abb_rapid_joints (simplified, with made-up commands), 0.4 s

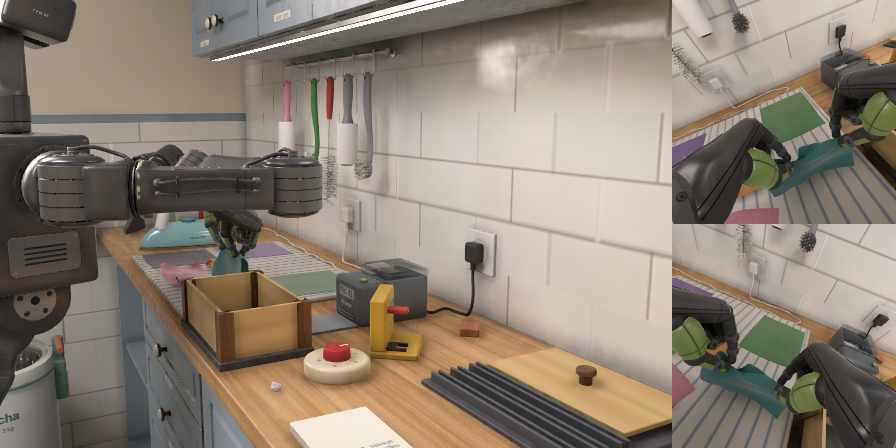R joints 89 35 -89 130 -131 89 -63, 431 -41 117, 8 32 -94, 96 -27 -1, 0, tips 16 41 123, 16 56 124, 7 45 63, -10 43 56, -22 42 51. L joints 72 43 -68 119 61 -70 65, 458 53 116, -10 -32 -94, -96 27 1, 0, tips 16 -40 124, 17 -55 125, 6 -45 63, -10 -43 56, -22 -42 51. Torso joints 437. Base. Camera -303 -1184 406, 65 74 -17, 75 -66 -1
T_ROB_R: MoveAbsJ [89.2,34.6,-88.8,129.6,-130.9,88.6,-62.6], v10, fine, tool0;
T_ROB_R: g_MoveTo 0.0;
T_ROB_R: Set_thumb [15.5,41.0,123.2];
T_ROB_R: Set_index [16.2,55.6,124.3];
T_ROB_R: Set_middle [6.8,44.8,63.4];
T_ROB_R: Set_ring [-10.2,42.9,56.1];
T_ROB_R: Set_little [-21.9,41.9,51.0];
T_ROB_L: MoveAbsJ [72.0,43.1,-68.3,119.1,60.9,-69.9,64.7], v10, fine, tool0;
T_ROB_L: g_MoveTo 0.0;
T_ROB_L: Set_thumb [16.0,-40.0,123.5];
T_ROB_L: Set_index [16.8,-54.7,124.9];
T_ROB_L: Set_middle [6.4,-44.8,63.4];
T_ROB_L: Set_ring [-10.0,-42.9,56.1];
T_ROB_L: Set_little [-21.8,-41.7,51.1];
Set_torso [437.3];
Set_base [0.0,0.0,0.0];

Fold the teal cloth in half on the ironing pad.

T_ROB_R: MoveAbsJ [88.5,34.8,-89.4,130.0,-132.4,88.2,-62.0], v20, fine, tool0;
T_ROB_R: Set_thumb [15.7,44.8,122.0];
T_ROB_R: Set_index [16.6,51.1,122.7];
T_ROB_R: Set_middle [6.8,44.8,63.5];
T_ROB_R: Set_ring [-10.4,43.2,56.0];
T_ROB_R: Set_little [-21.5,41.9,51.0];
T_ROB_L: MoveAbsJ [71.3,43.4,-68.5,119.6,59.6,-69.2,64.9], v20, fine, tool0;
T_ROB_L: Set_thumb [15.9,-45.2,121.8];
T_ROB_L: Set_index [17.5,-49.6,122.9];
T_ROB_L: Set_middle [6.4,-44.8,63.5];
T_ROB_L: Set_ring [-10.2,-43.2,56.0];
T_ROB_L: Set_little [-21.2,-41.4,51.4];
Set_base [-0.1,0.1,0.0];
